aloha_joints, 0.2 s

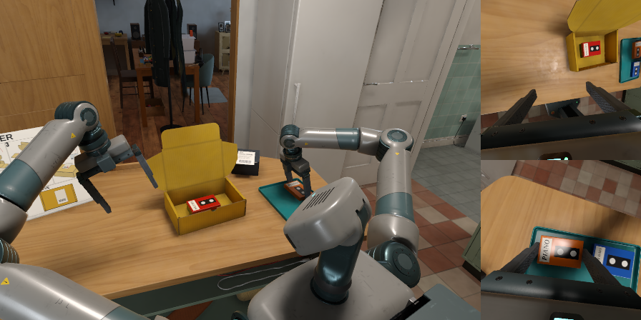R joints 121 52 -117 104 -84 98 -41, 578 -418 922, -2 -31 -95, -100 5 0, 107. L joints 116 46 -83 91 -56 100 -131, 570 230 1110, -2 -34 -94, -8 -94 34, 128. Torso joints 543. Base. Camera -177 358 1631, 73 -47 -49, -52 -85 5
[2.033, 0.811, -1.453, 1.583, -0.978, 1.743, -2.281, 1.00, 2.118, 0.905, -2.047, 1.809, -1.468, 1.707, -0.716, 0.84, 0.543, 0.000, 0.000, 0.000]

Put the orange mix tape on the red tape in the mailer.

[2.033, 0.812, -1.453, 1.584, -0.979, 1.743, -2.281, 1.00, 2.145, 0.902, -2.033, 1.794, -1.446, 1.738, -0.732, 0.77, 0.543, 0.000, 0.000, 0.000]
